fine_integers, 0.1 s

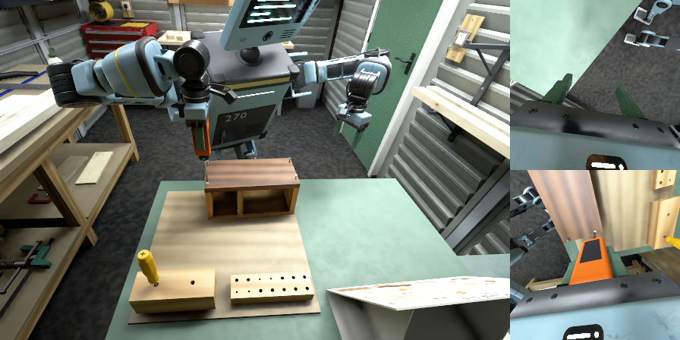R 386 -277 1105, 0 0 -100, 92 -40 0, 42. L 418 261 997, 0 0 -100, -100 -5 0, 80. Base. Camera 941 -423 1461, -68 39 -63, 47 88 4
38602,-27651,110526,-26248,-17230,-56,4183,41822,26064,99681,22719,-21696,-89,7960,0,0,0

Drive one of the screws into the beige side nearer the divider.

35143,-26385,113026,-26232,-17208,7,3195,41724,26109,99721,22724,-21698,-68,7960,-10,-10,-4
